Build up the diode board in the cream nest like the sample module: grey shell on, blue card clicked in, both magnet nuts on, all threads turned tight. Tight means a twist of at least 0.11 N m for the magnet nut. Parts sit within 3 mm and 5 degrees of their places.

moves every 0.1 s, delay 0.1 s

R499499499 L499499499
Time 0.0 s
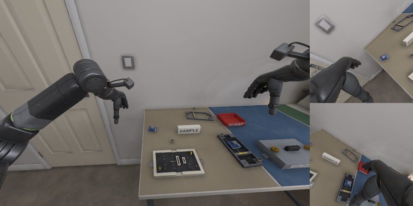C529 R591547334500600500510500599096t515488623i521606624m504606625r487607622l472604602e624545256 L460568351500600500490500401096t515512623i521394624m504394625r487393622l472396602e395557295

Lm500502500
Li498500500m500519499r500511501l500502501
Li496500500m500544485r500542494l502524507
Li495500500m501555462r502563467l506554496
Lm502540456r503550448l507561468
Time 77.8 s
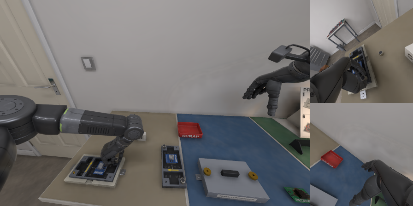C529 R591548334500600500510500599096t515488623i521606624m504606625r487607622l472604602e624545256 L452615326500600499600500507013t515470625i524442626m506442626r490460566l479461560e411538301

L499499499501540500500r500500497l501500497e486492492
L499499500500549500500t500489497i499506498m499506497l501499497
L499498499500555500500t500488497i499507498r500500497l501499497e470493481
L499498499500556499500t500487496i499508498m500506497r500500497
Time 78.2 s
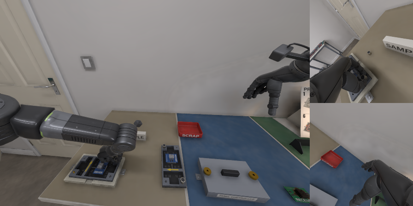C529 R591548334500600500510500599096t515488623i521606624m504606625r487607622l472604602e624545256 L452614326500600499587500451010t516468624i524442626m506444625r490460563l479461557e406536298

L500498498500557499500t500485495i498508497m500507497r500500497l500500498
L500499499501557500500t500484495i498509497m500508497r500500497l500500498e451517465
L500499499501557500500t500484494i498510496m499509496l500500498
L499499499500556499500r500499497l500499498
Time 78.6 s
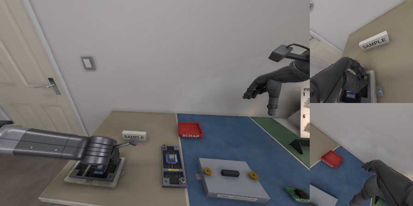C529 R591548334500600500510500599096t515488623i521606624m504606625r487607622l472604602e624545256 L453615326500600499526499403009t516467624i524442626m506444626r491460560l479460554e389538286

L499499499500552499500l500499498e466513460
L500499499501547499500
L500499499501542500500t501485495i497511496r499499499l500499499
L500499499500538499500
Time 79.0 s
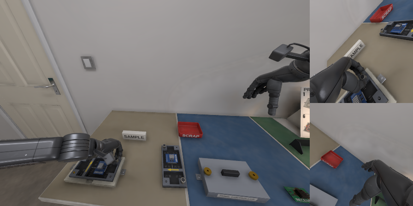C529 R591548334500600500510500599096t515488623i521606624m504606625r487607622l472604602e624545256 L453615326500600500457500410007t515466624i525441626m505445625r491459557l479459552e375543271

L500499499499535499500e494508493
L500499498499534500500r500499499e496514499
L500499498500534500500e499518502
L500499498500536500500e502521508
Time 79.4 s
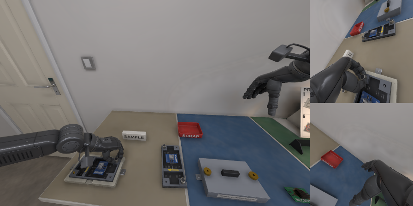C529 R591548334500600500510500599096t515488623i521606624m504606625r487607622l472604602e624545256 L452615326499600500419499441007t515466624i524441626m505445625r490458556l478458551e372547268

L500499498499540499500e505521513
L499499498499545500500
L499499498499551500500
L500500498499555500500
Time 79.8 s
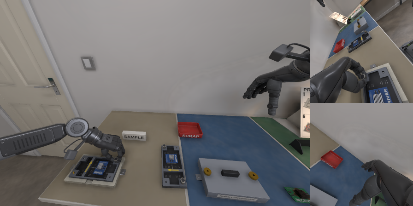C529 R591548334500600500510500599096t515488623i521606624m504606625r487607622l472604602e624545256 L452615327500600500400500494007t515466624i524441626m505445625r490457556l478458551e374554272

L500500497499557500500
L500500497500557500500
L500499497500558500500e538500537
L499499497499557500500e540494534
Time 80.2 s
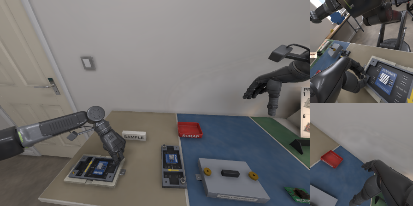C529 R591548334500600500510500599096t515488623i521606624m504606625r487607622l472604602e624545256 L453615326501600501426500567008t515466624i524442626m505445625r490457556l478458551e385557286

L499499498499557501500
L499499498500557501500e538493525
L499499498500556501500e534490520
L498498498500553501500e530484515
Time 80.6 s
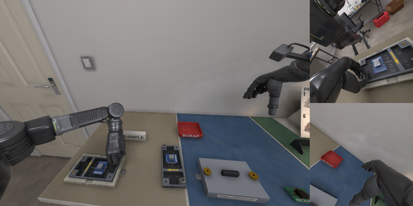C529 R591548334500600500510500599096t515488623i521606624m504606625r487607622l472604602e624545256 L453615326501600500495500600008t515467624i524442625m505446625r490457556l478458551e399555298

L498499499500546501500e524482510
L498498499501533501500e516481505
L498499499501517501500
hold
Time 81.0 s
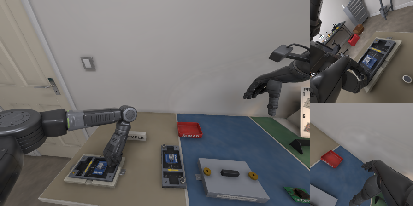C529 R591548334500600500510500599096t515488623i521606624m504606625r487607622l472604602e624545256 L452615326500600500549500587008t515467624i524443625m505446625r490457556l478458551e409548302

hold
L498498499500499500500
Lt501487496i498508497m500505497
Lt500495499i499503499m500502499
L499499499t500501500i500499500m500499500
Lt500501500m500499500
L499499500500498500500t500501500i500498500m500498500
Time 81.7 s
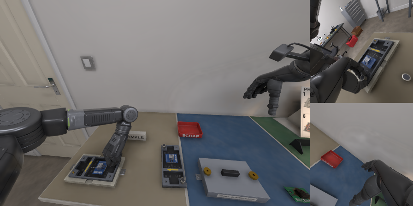C529 R591548334500600500510500599096t515488623i521606624m504606625r487607622l472604602e624545256 L452615326500600500551500586011t515469624i524442625m505445625r490457556l478458551e409548302

L499499500500487500500t500501500i500498500m500498500
L499499499500472500500t500503500i500496500m500496500e491503496
L499499499500457500500t501503499
L498499499500447500500i500497500m500497500r500500501e476503488
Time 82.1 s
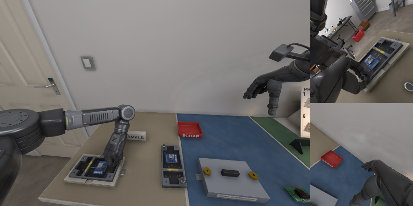C529 R591548334500600500510500599096t515488623i521606624m504606625r487607622l472604602e624545256 L452615326500600500527500596017t514472624i524438625m505442625r490457556l478458551e408549302

L499499499500442500500t500499500m500495500r500502503l500500503
L499499499501442500500m501496500r500502506l501502505e464501477
L499499499501442499500m501497500r500501504l500501503
L499498499501441499500t500499500l501502505e460499467
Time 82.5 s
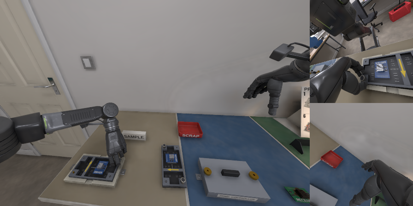C529 R591548334500600500510500599096t515488623i521606624m504606625r487607622l472604602e624545256 L452615326499600500451500587020t515472624i524436625m505437625r490459561l479459555e396550295

L499499499500441499500r500500502l500501504
L500499499500441499500l501501503e465495462
L500500499500444500500r500500502l500500502
L500498499501446500500r500500502
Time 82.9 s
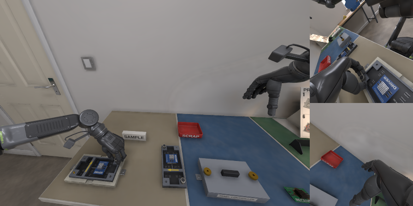C529 R591548334500600500510500599096t515488623i521606624m504606625r487607622l472604602e624545256 L452615327500600499403500523020t515471624i524436625m506436625r490459563l479461559e381550282

L500499499501451500500r500500502
Re501500501 L500498498501458499500r500500502e488490479
L501498498500463499500
L501499498500464499500e496497491
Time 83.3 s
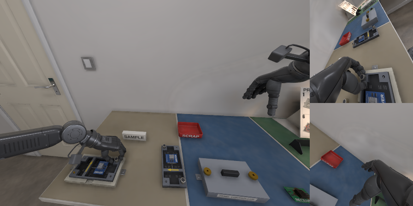C529 R591548334500600500510500599096t515488623i521606624m504606625r487607622l472604602e624545256 L452615326500600500408500460020t515471624i524436625m506436625r490460566l478461560e373546270

L501499499500465500500e495509495
L500499499500464500500
L499499500500461500500
L500498500500458500500
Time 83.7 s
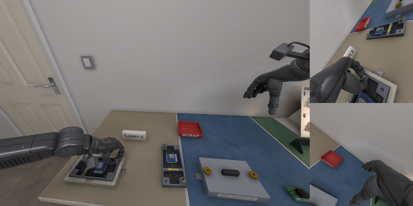C529 R591547334500600500510500599096t515488623i521606624m504606625r487607622l472604602e624544256 L452614326500600500439500421020t515471624i524436625m506436625r490459566l479461560e372547267

L500498501500454500500
L500498501500449500500e520514533
L500499500500444500500
L500500499500441500500e542503548
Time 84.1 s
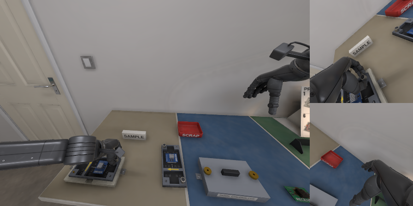C529 R591547334500600500510500599096t515488623i521606624m504606625r487607622l472604602e624544256 L452614326500600499500499400020t515471624i524436625m506436625r490459566l479461560e376548276

L501499500500440501500
L500499500500441501500e549495541
L500501498499442501500e548485533
L500499499499442501500e548471525
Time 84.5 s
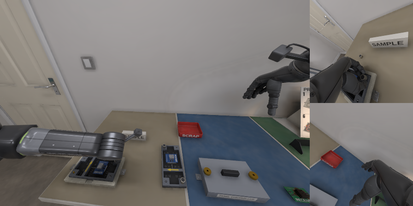C529 R591548334500600500510500599096t515488623i521606624m504606625r487607622l472604602e624545256 L452615326501600500573500432020t515471624i524436625m506436625r490459566l479461560e393549293

L500498499499442501500e545467518
L499499499499448500500e534476511
L499499499500460500500e524483506
L499499499500474500500e517484503
